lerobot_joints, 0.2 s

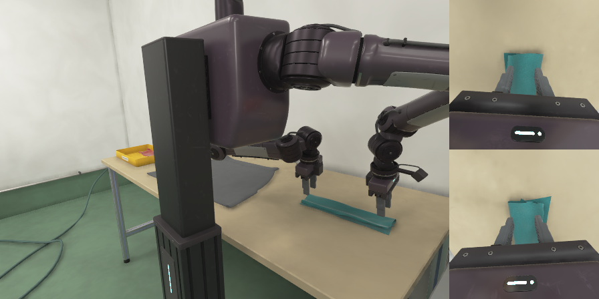R joints 77 58 -106 112 -55 -26 40, 440 -225 61, 25 4 -97, -96 -13 -25, 38. L joints 21 15 -68 103 50 -103 -64, 405 20 61, 22 12 -97, 96 14 24, 38. Torso joints 791. Base. Camera -369 -570 455, 55 80 -24, 82 -57 -5
{"right_j1.pos": 77.1, "right_j2.pos": 58.3, "right_j3.pos": -105.9, "right_j4.pos": 112.4, "right_j5.pos": -55.4, "right_j6.pos": -25.9, "right_j7.pos": 39.8, "right_grip.pos": 34, "left_j1.pos": 21.1, "left_j2.pos": 14.9, "left_j3.pos": -68.0, "left_j4.pos": 102.8, "left_j5.pos": 49.8, "left_j6.pos": -103.2, "left_j7.pos": -64.1, "left_grip.pos": 34, "t1.pos": 791.0, "forward.pos": 0.0, "left.pos": 0.0, "turn_left.pos": 0.0}

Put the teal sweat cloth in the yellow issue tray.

{"right_j1.pos": 77.9, "right_j2.pos": 55.4, "right_j3.pos": -106.0, "right_j4.pos": 109.1, "right_j5.pos": -58.0, "right_j6.pos": -22.8, "right_j7.pos": 41.0, "right_grip.pos": 34, "left_j1.pos": 20.3, "left_j2.pos": 13.1, "left_j3.pos": -65.1, "left_j4.pos": 100.7, "left_j5.pos": 49.0, "left_j6.pos": -104.3, "left_j7.pos": -66.5, "left_grip.pos": 34, "t1.pos": 791.5, "forward.pos": 0.0, "left.pos": -0.1, "turn_left.pos": 0.0}
